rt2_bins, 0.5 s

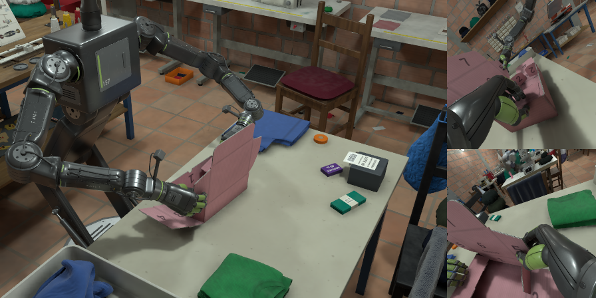R 536 -161 139, 3 87 -50, 98 -12 -16, 0, tips 16 44 121, 21 57 123, 4 58 124, -12 58 121, -28 58 109. L 466 113 78, -2 -43 -90, 2 90 -43, 19, tips 19 -34 122, 21 -66 124, 4 -69 124, -13 -68 122, -27 -70 109. Base. Camera 1168 -1152 1059, -41 73 -54, 87 50 2

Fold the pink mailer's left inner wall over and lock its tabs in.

0 128 128 128 128 128 128 255 128 128 128 128 128 128 128 128 128 128 128 128 128 128 128 130 127 127 129 126 121 175 128 135 130 128 124 129 128 126 129 128 128 128 128 128 128 128 128 128
